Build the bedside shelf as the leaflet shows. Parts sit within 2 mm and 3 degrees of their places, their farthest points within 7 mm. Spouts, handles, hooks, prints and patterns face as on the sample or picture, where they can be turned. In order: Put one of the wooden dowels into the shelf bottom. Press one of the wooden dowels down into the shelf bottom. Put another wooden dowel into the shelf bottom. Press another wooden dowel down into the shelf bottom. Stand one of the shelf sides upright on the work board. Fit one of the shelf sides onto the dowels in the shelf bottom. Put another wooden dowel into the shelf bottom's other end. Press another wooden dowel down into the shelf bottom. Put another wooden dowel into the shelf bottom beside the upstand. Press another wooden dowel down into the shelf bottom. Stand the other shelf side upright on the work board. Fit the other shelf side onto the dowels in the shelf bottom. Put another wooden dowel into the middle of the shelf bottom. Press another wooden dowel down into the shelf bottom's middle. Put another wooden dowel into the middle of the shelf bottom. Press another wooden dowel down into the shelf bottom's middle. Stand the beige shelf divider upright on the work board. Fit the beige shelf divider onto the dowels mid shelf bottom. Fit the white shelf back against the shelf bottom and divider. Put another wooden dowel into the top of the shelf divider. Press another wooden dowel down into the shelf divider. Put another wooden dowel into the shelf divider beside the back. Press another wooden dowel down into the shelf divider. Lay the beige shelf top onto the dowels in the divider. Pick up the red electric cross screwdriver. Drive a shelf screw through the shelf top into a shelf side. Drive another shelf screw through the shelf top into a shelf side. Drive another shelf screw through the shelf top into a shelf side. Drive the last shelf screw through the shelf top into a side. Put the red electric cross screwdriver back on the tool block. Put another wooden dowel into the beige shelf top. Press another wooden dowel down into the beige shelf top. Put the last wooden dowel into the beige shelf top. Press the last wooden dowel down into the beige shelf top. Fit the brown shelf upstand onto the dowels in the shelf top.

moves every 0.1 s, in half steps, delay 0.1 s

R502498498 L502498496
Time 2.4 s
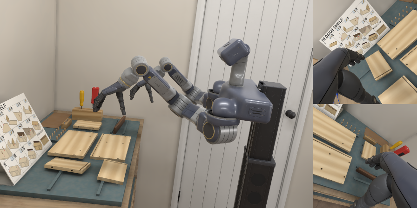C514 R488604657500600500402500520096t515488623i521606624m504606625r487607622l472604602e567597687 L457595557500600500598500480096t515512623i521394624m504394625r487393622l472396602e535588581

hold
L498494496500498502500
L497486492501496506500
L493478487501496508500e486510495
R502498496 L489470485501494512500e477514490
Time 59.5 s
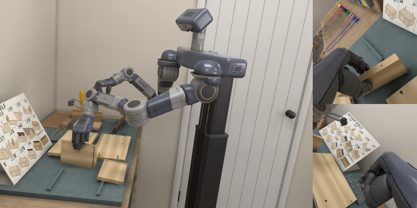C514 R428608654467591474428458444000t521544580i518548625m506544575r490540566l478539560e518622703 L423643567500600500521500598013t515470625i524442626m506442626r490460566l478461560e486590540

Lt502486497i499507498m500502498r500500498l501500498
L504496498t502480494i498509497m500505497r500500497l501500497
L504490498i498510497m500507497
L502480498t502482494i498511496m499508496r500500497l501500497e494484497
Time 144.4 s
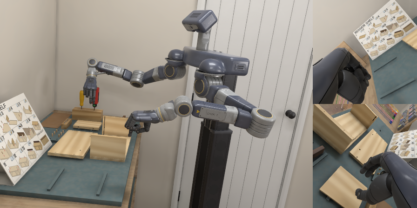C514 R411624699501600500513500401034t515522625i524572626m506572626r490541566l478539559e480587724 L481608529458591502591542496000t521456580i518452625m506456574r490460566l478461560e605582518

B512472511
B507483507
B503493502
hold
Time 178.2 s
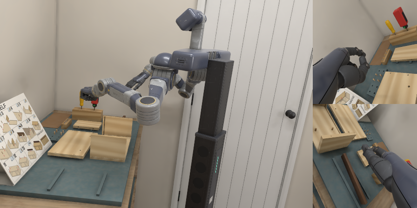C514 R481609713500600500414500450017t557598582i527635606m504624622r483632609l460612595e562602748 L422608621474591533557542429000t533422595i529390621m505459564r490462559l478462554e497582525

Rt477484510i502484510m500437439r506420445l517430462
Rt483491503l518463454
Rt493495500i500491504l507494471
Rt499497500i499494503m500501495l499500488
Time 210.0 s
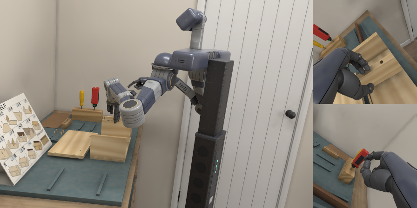C514 R479608724451587501413451503000t533578595i529610622m505540564r490537559l478538555e590622722 L457628629500600500497500400028t515475625i524432625m506431626r490460566l478461560e482588532

L502526498
L502532496
L500532496i500499501
L501534494i500498501
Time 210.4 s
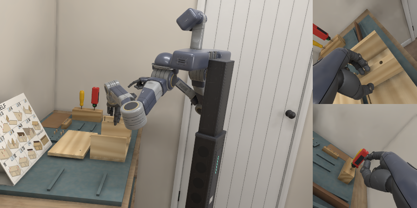C514 R479608724451587501413451503000t533578595i529610622m505540564r490537559l478538555e590622722 L457631630499600501497501400026t515475625i524434624m506434624r490460566l478461560e483590532

L501534492
L501534492i500496502m501496502
L499532492i500495502m501495502
L499532490i500494503m501494502
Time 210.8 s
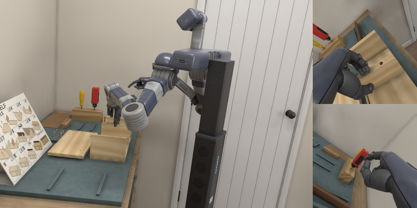C514 R479608724451587501413450503000t533578595i529610622m505540564r490537559l478538555e590622722 L458633630499600503497503400024t515475625i523436624m506435624r490460566l478461560e484592533

Li501493503m501493503
L499534490i501492504
Li501491504m500493503
Li501490504m500492503
Li502489503
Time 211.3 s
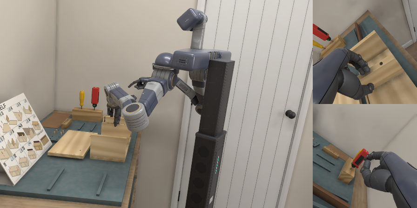C514 R480608724450587501413450503000t533578595i529610622m505540564r490537559l478538555e590622722 L458632630500600504497504400025t515475625i523436625m506433625r490460566l478461560e485592532

Li502488503
Li502487503
Lm500494503
Li503486503
hold
L499534492t500503500i503482502m500491502
L499530492i503481502m500490502
L499522494i503480502
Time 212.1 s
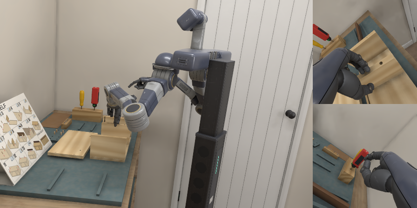C514 R480608724450587501413450503000t533578595i529610622m505540564r490537559l478538555e590622722 L458632630500600504497504400028t515475625i523434625m507431625r490460566l478461560e485592532

L500508496
L500490500i503482501
L502468502m500498501
L502448502i499504499m500503499
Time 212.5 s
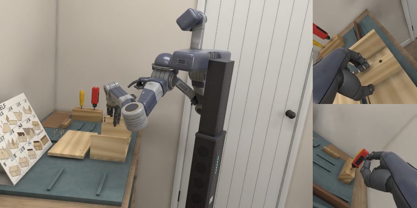C514 R479608724451587501413451503000t533578595i529610622m505540564r490537559l478538555e590623723 L457631628500600501497501400042t515477625i526418627m506422627r490460566l478461560e484591532

L504452500i498513499m500506499
L506466499i498513499m500506499
L504482498i499508499
hold
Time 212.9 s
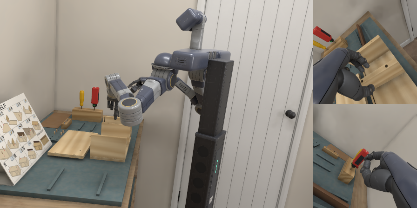C514 R479608724451587501413451503000t533578595i529610622m505540564r490537559l478538555e590622723 L457622629500600499497499400036t515478625i524425626m506427626r490460566l478461560e480587532

hold
hold
hold
L502500498
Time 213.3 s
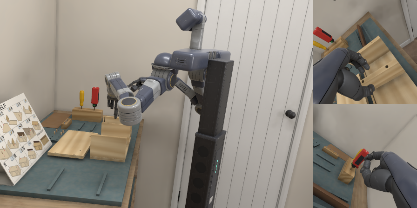C514 R479608724451587501413451503000t533578595i529610622m505540564r490537559l478538555e590622723 L457621629500600499497499400034t515478625i524429625m506429626r490460566l478461560e480586532

B500500501
B500499506
B499498513
R502500500 B499496521
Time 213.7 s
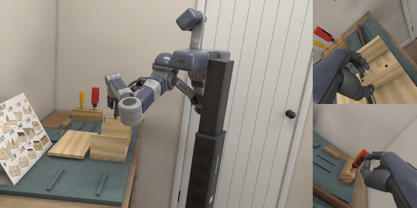C514 R478608723451587500413451502000t533578595i529610622m505540564r490537559l478538555e589622723 L458621628500600499498499400034t515478625i524429625m506429626r490460566l478461560e480586532

B499495527
B499494533
B498493540
B498491546
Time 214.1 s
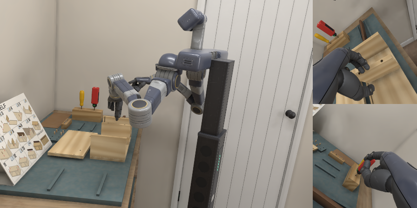C514 R472608718451587496413451494000t533578595i529610622m505540564r490537559l478538555e583622726 L460621621500600499507499400034t515478625i524429625m506429626r490460566l478461560e490586528

B498490552
B498490557
B498489562
B498488566
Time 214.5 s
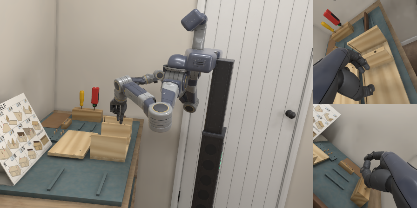C514 R461608706452587488415451480000t533578595i529610622m505540564r490537559l478538555e571622733 L465621608500600499523499403034t515478625i524429625m506429626r490460566l478461560e509586522

B498487570
B498486574
B497486577
B497486580
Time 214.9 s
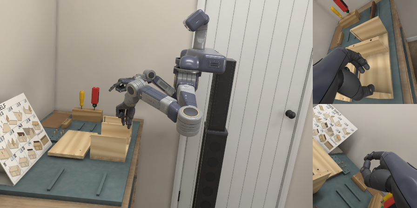C514 R450608688456587478422451462000t533578595i529610622m505540564r490537559l478538555e552622738 L476622593500600499544500410034t515478625i524429625m506429626r490460566l478461560e536586518

B497485582
B498484583
B498484583
B497485584
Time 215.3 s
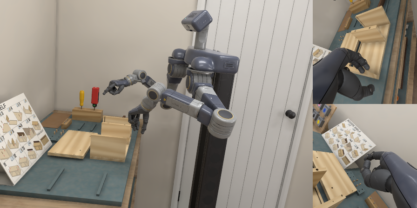C514 R444608665463587468434451444000t533578595i529610622m505540564r490537559l478538555e530622738 L492621580500600500565500424034t515478625i524429625m506429626r490460566l478461560e569586522

B497485584
B497485583
B498485581
B498486578
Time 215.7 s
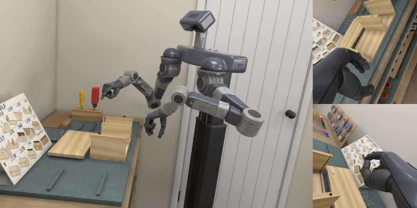C514 R443608640472587459450451429000t533578595i529610622m505540564r490537559l478538555e507622733 L511622570500600500582500443034t515478625i524429625m506429626r490460566l478461560e600586534

B498486576
B497487573
B497487569
B498488565
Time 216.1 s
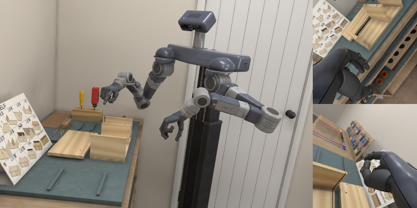C514 R447609619482587454468451419000t533578595i529610622m505540564r490537559l478538555e488622723 L529622566500600500593499463034t515478625i524429625m506429626r490460566l478461560e625586551

B498489561
B498490555
B498491549
B499492544
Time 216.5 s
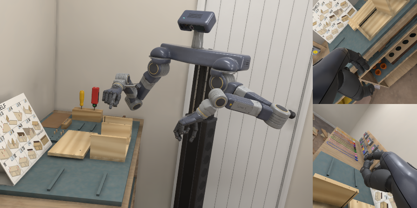C514 R454608603491587452483451415000t533578595i529610622m505540564r490537559l478538555e475622713 L544622566500600500598500480034t515478625i524429625m506429626r490460566l478461560e641586569

B499493538
B499494532
B499496525
B499497518
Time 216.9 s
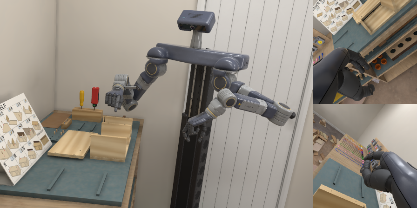C514 R459608594496587451492451413000t533578595i529610622m505540564r490537559l478538555e468622705 L553622567500600500600499491034t515478625i524429625m506429626r490460566l478461560e650586582

B499498511
hold
hold
hold
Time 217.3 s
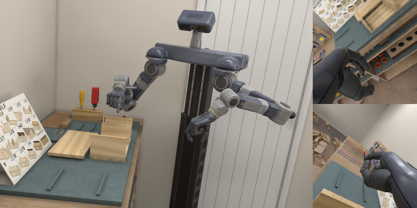C514 R461608592497587451495451413000t533578595i529610622m505540564r490537559l478538555e466622702 L555621567500600500600499494034t515478625i524429625m506429626r490460566l478461560e653586586

hold
hold
Rt499494508m500499505
Rt497473524i498498502m500501526r500501501
Rt490436532i496494504m500526553r500501503l501500501
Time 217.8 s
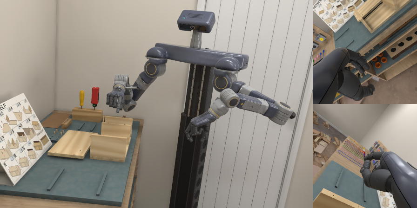C514 R461608592497587451495451413000t533577596i529610622m505540564r490537559l478538555e466622702 L555622567501600500600499494034t515478625i524429625m506429626r490460566l478461560e652586586

Rt488427522i495494503m501559554l501500502
Rt486438506i497497501m501557535r500502505l501501504
Rt490465497m501537510
Rt494482496m501518500
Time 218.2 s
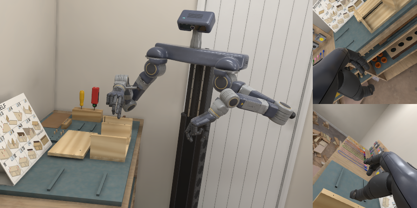C514 R461608592497587451495451413074t521505627i524602625m506587625r490539563l479538557e466622702 L555622567501600500600499494034t515478625i524429625m506429626r490460566l478461560e652586586

Rm500511499r500501502l500500501
hold
R500500504t499505501i500498500m500496500
R495502512500504500500t500504501i500497500m500495500
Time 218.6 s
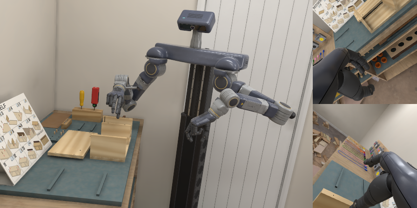C514 R461608592497587451495451413096t515488623i524602626m506606625r490540566l478539559e466622702 L555622567501600500600499494034t515478625i524429625m506429626r490460566l478461560e652586586

R486504521502508498500t500506501i500498499m500495500
R472510539504516498500m500497500
R458516556504522496500
R447520571507528495500t500504501i500503500m500498500
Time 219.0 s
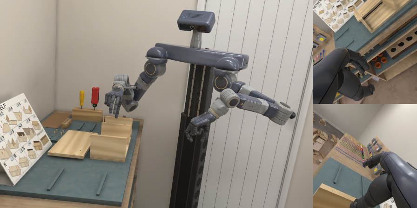C514 R457610596495588452488452413089t515494624i523597626m506600625r490540566l478539559e470624705 L555622567501600500600499494034t515478625i524429625m506429626r490460566l478461560e653586586

R442522577508530497500t500501500i501500500
R454518562506526499500i500499500e584540464
R468512541504518498500e592556409
R479510530504512496500t500499500e571540409
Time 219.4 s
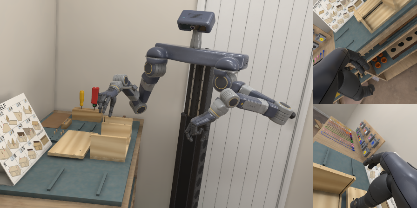C514 R445614611488590458469456416087t515496625i524598626m506598625r490540566l478539559e486629707 L555621567501600500600499494034t515478625i524429625m506429626r490460566l478461560e652586586

R481512530504512496500e544520438
R479510532504512498500e530512461
R467512547504518498500e525508466
R449518567506526497500e524506462
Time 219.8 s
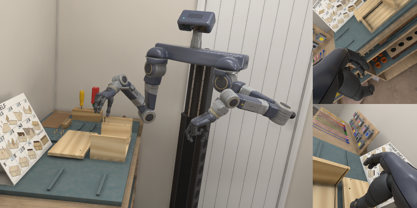C514 R440617617486591461461459418088t515495625i524598625m506598625r490540566l478539559e499635692 L555622567500600500600499494034t515478625i524429625m506429626r490460566l478461560e652586586

R440524578509532495500e517504468
R438526580509534495500e506500481
R435526584509534495500e497500492
R435526584509534495500e488500497
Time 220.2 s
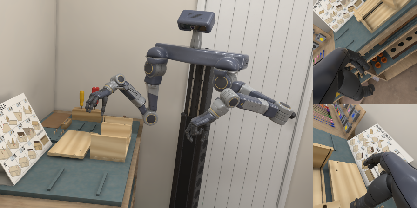C514 R428621633481593470442465427088t515495625i524598625m506598625r490540566l478539559e503636685 L555622567501600500600499494034t515478625i524429625m506429626r490460566l478461560e652586586

R433526584509536495500e482500498
R433524584509536495500e478500502
R435524582509534495500
R433524582508534497500
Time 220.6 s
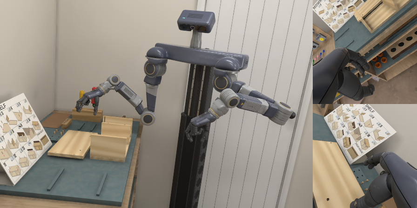C514 R413627651479596481423472443088t515495625i524598625m506598625r490540566l478539559e499636685 L555622567500600500600499494034t515478625i524429625m506429626r490460566l478461560e652586586

R433526584508536497500
R435526584508536497500
R435524582509534495500
R433524582509534495500
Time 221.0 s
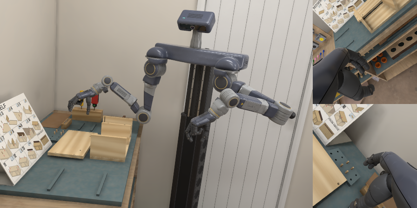C514 R398633669479597492410478463088t515495625i524598625m506598625r490540566l478539559e493635688 L555622567501600500600499494034t515478625i524429625m506429626r490460566l478461560e652586586

R433524582508534497500
R435526582508534497500
R435524582509534495500e457482528
R433524582511536495500e453478527
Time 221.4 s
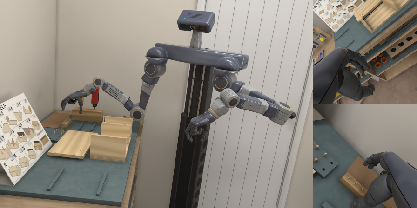C514 R384639687482598503402483486088t515495625i524598625m506598625r490540566l478539559e484633693 L555621567501600500600499494034t515478625i524429625m506429626r490460566l478461560e652586586

R433526582510536497500e449476523
R433526582508534497500
R438524576508532497500
R445520567508528497500
